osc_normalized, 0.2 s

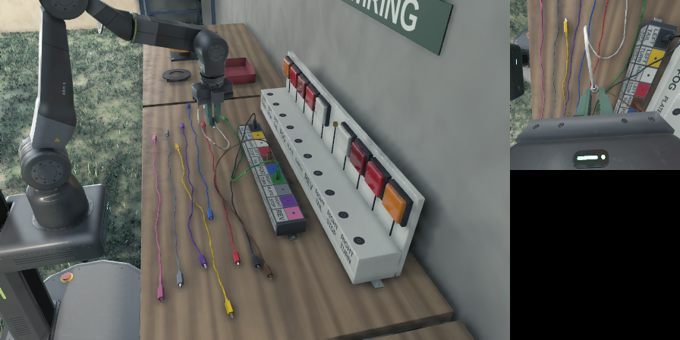R 528 86 949, -3 7 -100, 96 28 -1, 13. Base. Camera 407 -982 1520, 19 79 -58, 97 -23 0

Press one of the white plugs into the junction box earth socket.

[0.333, 0.060, 0.007, 0.192, 0.063, 0.054, 0.99, 0.000, 0.000, 0.000]
